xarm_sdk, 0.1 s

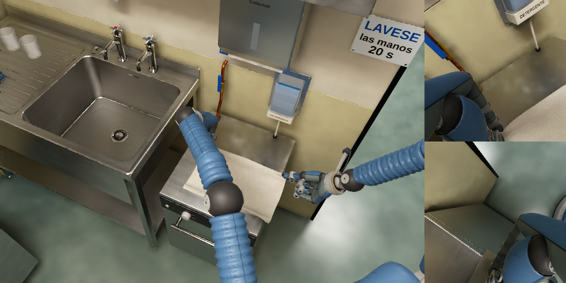R 624 -173 69, 71 61 -34, -17 -33 -93, 0, tips 25 63 200, 31 84 200, 11 72 101, -19 70 89. L 904 104 80, -7 6 -100, -70 70 9, 0, tips 26 -61 199, 33 -83 201, 11 -72 101, -19 -69 90. Camera 29 428 1335, 56 -23 -80, -35 -94 2
right.set_servo_cartesian([623.9, -172.5, 68.8, -110.4, -7.4, -46.5])
right.set_gripper_position(0)
right.move_thumb(25.3, 62.8, 199.6)
right.move_index(30.7, 83.6, 200.4)
right.move_middle(10.7, 72.2, 101.4)
right.move_ring(-18.5, 69.5, 89.2)
left.set_servo_cartesian([904.0, 103.6, 80.3, 174.9, -0.2, -135.0])
left.set_gripper_position(0)
left.move_thumb(25.9, -61.2, 198.7)
left.move_index(33.3, -83.0, 200.5)
left.move_middle(10.9, -72.1, 101.3)
left.move_ring(-18.6, -69.1, 90.2)

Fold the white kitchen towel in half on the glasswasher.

right.set_servo_cartesian([629.9, -179.0, 53.9, -110.7, -6.7, -47.4])
right.move_thumb(28.7, 91.4, 189.8)
right.move_index(34.8, 58.9, 190.7)
right.move_middle(10.7, 72.2, 101.5)
right.move_ring(-18.5, 69.1, 88.5)
left.set_servo_cartesian([911.0, 97.1, 65.5, 175.2, -0.1, -135.0])
left.move_thumb(29.1, -86.6, 189.5)
left.move_index(35.5, -58.8, 190.7)
left.move_middle(10.9, -71.6, 101.2)
left.move_ring(-18.5, -69.2, 90.2)
